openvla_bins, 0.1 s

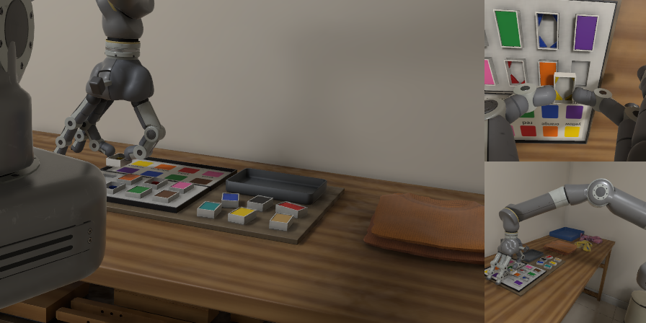R -219 -10 1312, -7 97 24, -94 -15 31, 20, tips 0 -24 158, 30 103 172, 0 19 160, -30 103 172. Camera 374, 6 -97 -24

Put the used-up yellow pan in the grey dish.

145 128 128 128 128 129 8 128 128 128 128 128 128 128 128 128 128 128 128
